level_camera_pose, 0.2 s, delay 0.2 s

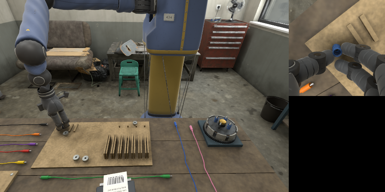R -407 541 524, 0 100 -1, 78 0 -62, 3, tips 0 -15 175, 15 15 178, -15 7 176. Base. Camera 579, 1 57 82, 100 -1 0
R398635381500600499578500438003t500500500i500500500m500500500 B500500500

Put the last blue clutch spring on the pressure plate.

R399631381500600499578499438000t500507498i500491497m500496499
